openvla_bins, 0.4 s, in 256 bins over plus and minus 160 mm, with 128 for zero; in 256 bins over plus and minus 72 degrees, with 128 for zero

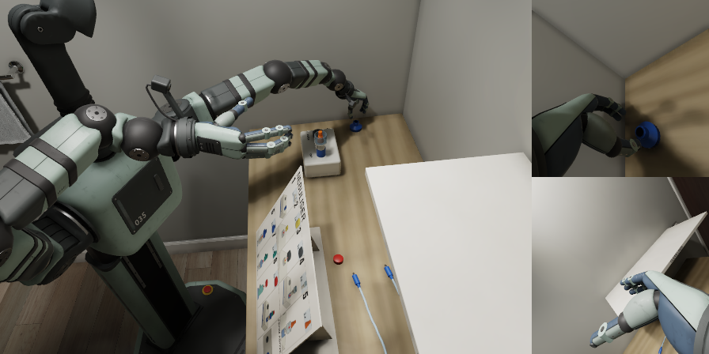R 0 -97 631, 79 -48 38, 62 58 -53, 81, tips 13 -10 103, 18 89 104, 3 90 105, -11 90 102. L 336 -235 1436, 12 70 70, -82 47 -33, 44, tips 12 -11 105, 20 -68 106, 5 -67 105, -8 -33 55. Base. Camera 1755, -12 -70 -70

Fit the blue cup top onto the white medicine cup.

128 128 128 128 128 128 255 128 128 128 128 128 128 128 128 128 128 128 128 129 147 143 128 128 128 92 128 125 128 128 133 128 128 132 128 128 128 128 128 128 128
